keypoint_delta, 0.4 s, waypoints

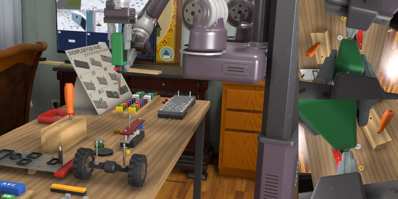R -79 215 1456, -32 70 -63, -89 -1 45, 0. L -96 138 1420, 0 100 0, 90 0 -44, 46. Base. Camera 461, 0 22 98, 100 -2 0

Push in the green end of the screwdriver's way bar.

R499500498500500499500500499 L500499500489500501507500492 B500500500
